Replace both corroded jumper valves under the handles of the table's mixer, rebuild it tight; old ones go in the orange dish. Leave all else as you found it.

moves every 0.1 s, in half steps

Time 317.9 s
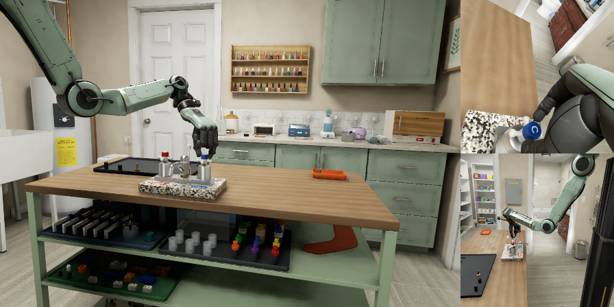C510 R479548508501600500573500432017t519531648i520582650m508552590r486548579e395503460

R500498500498564501500
R498498501498528501500
R498500501500506503500
hold
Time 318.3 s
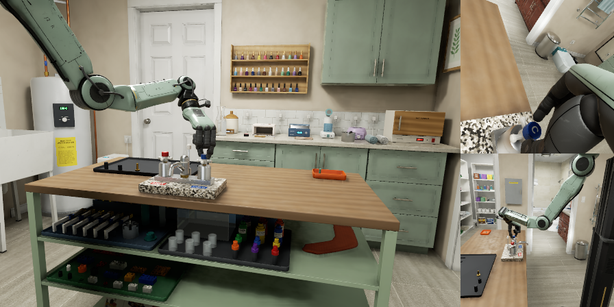C510 R479548509500600500557500418017t519531648i520582650m508552590r486548579e400498467

Ri500501500
R500500500t500503500i500497500
Rt500504500i500496500
Rt500504500
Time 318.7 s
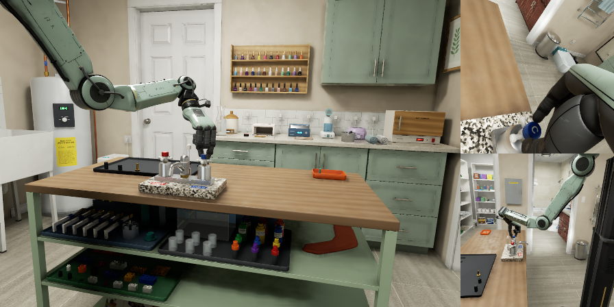C510 R479548509500600500557500418013t519534648i520579650m508552590r486548579e401498467

Rt500504500i500496500
Rt500504500i500496500
Rt500499500i500496500
Rt500501500i500499500
Rt501506499i501495499m500500498r500500499
Rt501511497i501491497m500499496r500500496
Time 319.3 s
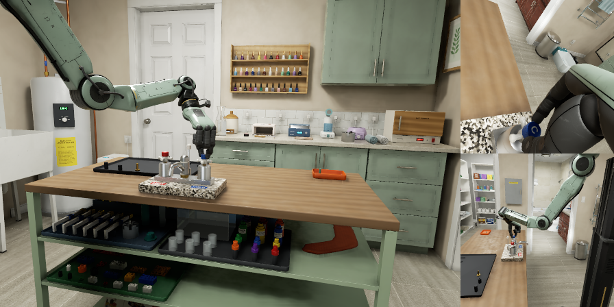C510 R479548509500600500557500418010t519535649i521576650m508552589r486548579e401498467

Rt501513496i502488496
R500500500500488500500m500500496r500500496
R500500500500470500500t501513497i502488497m500500496r500500497
R500500500500448500500m500500496r500500497
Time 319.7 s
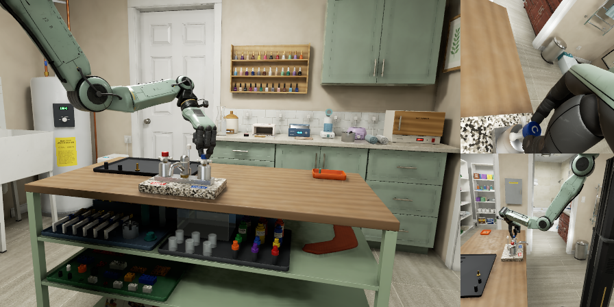C510 R479548509500600500566500425008t519537648i521575650m508552584r486548574e399500465

R500498500502428499500m500500496r500501497
R500500500502420499500
R500500500502420499500m500500496r500501497
R500500500502424499500
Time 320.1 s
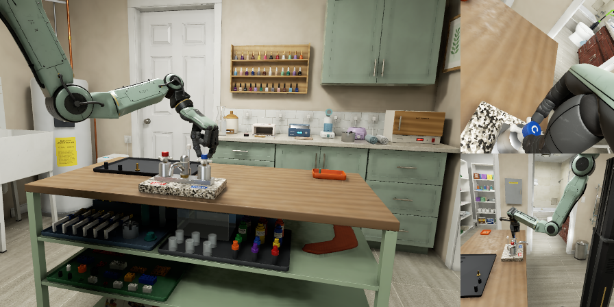C510 R479548509499600500594500465008t519537648i521576650m508552580r486549571e390507453

R500500500502428499500m500501497r500501497
R500500500502430499500
R500498500502434499500
R500498500500438500500m500501499r500502499
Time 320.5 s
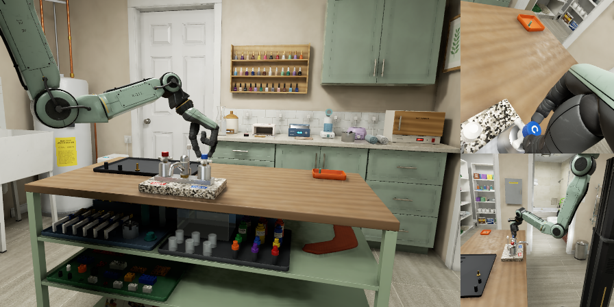C510 R479548509500600500597500525008t519537649i521576650m508553577r486550568e386510444

R500500500500438500500
R500500500502438499500
R499498498502440499500
R500498500500438500500
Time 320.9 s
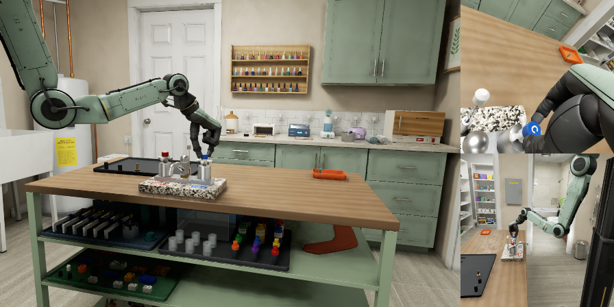C510 R479548509500600500575500566008t519537649i521576650m509554576r486552567e387510441

R500500500500436500500
R500498500501436502500
R500500500501432502500
R500500500500428500500
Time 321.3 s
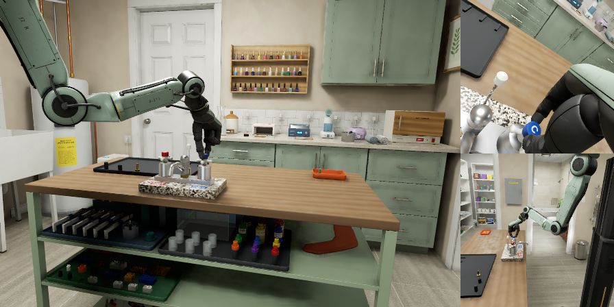C510 R479548509500600500535500594008t519537649i521576650m509554576r486552567e397507442

R500498500500424500500
R500500500498420501500
R500500500498418501500
R500498500500418500500
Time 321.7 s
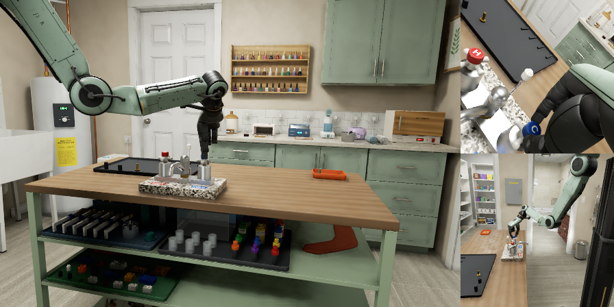C510 R479548509500600500476500597008t520537649i521576650m509554576r486552567e412499447

R500500500500418500500
R500500500498420501500
R500498500498446501500
R499498498500478500500
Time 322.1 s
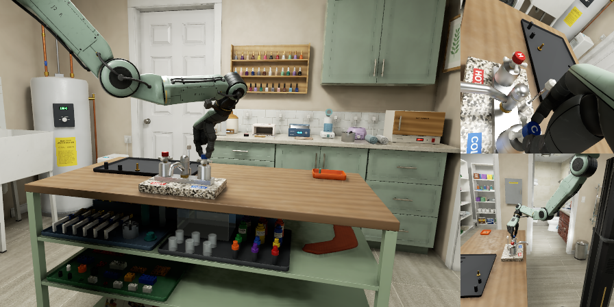C510 R479548509500600500429500571008t520537649i521576650m509554576r486552567e426488455

R499498498500496500500
hold
Rt502510497i502489497
R500500500500504500500t501504499i501495499
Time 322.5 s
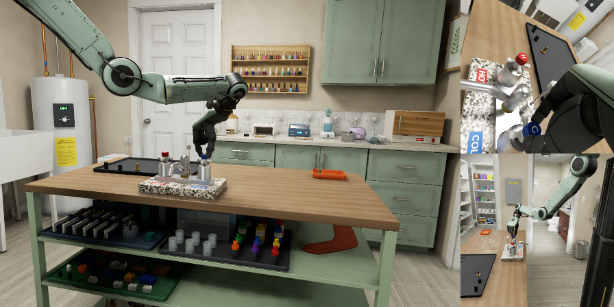C510 R479548509500600500428500569008t519537649i521576650m509554576r486552567e426488455

R500500500500508500500t501500500i500501500
R499498498500520500500t500499500
R499500498500536500500
R499500498500558500500t500499500i499501500
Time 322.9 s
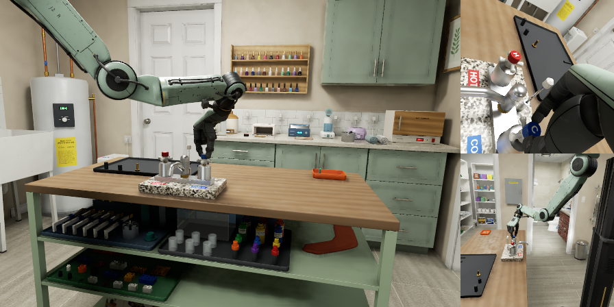C510 R479548509500600500436500577011t519536649i521577650m509554576r486552567e423491453

R500500500500576500500t500498500i499502500
R498500501500584500500t500496500i499504500
R498500501500584500500m500500501r500500501
R499500498500580497500i500502500m500499506r500498505
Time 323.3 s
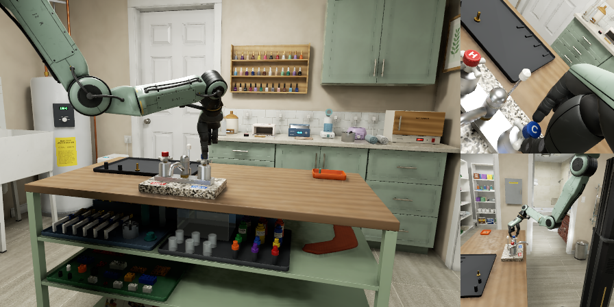C510 R479548509499600499488500599015t519533649i520581650m509554576r486552567e407502445

R500500500500576497500m500500507r500499506
R498502501500574500500r500499506
R498502501500570500500m499501505r500499506
R498500501499566498500m499500503r500498505
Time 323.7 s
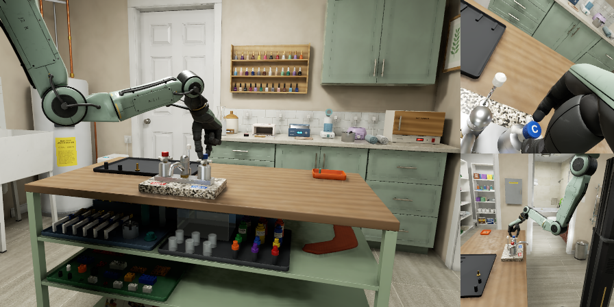C510 R479548508499600500544501590017t519532649i520582650m509554583r486550574e393508442

R500500500499564498500m500500503r500498504
R501500502499564498500m500500503
R500502500499564498500
R500502500499562498500m500500502r500500501
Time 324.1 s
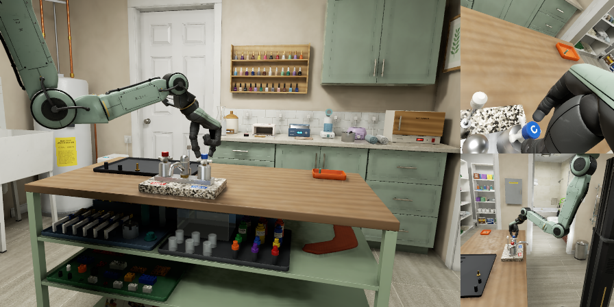C510 R479548508499600500585500553017t519532649i520582650m508553587r486548579e386510442

R498502501499562498500m500499502
R500500503500564500500
R501500502500564500500
R500502500498566501500
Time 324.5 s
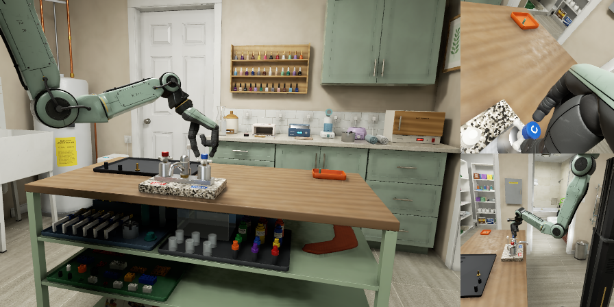C510 R479547509500600501599500514017t519532649i520582650m508552589r486548580e386509446

R498500501498570501500
R500500503498574501500
R501500502498578501500
R500500500497580502500
